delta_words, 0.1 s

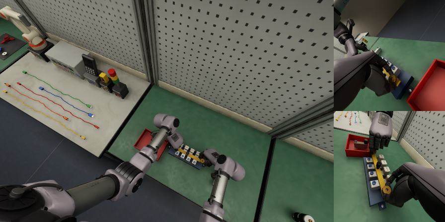R 212 898 121, -19 97 -12, -36 5 93, 10, tips 14 29 124, 22 63 125, 5 45 63, -12 43 56, -28 40 51. L 45 898 207, 6 100 3, -65 1 76, 10, tips 16 -28 124, 22 -63 125, 5 -45 63, -12 -43 55, -28 -41 51. Base. Camera 1806, 0 90 44, 100 0 0

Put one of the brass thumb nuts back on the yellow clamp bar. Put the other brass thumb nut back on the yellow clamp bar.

R down 2 near 1 tipnear 2 cw 17 tipleft 4 close 10t503514496i499487496m500500500r500500500l500500500 L near 1 tipaway 2 cw 28 tipright 7 close 10t502487496i499513496m500500500r500500500l500500500 B500500500
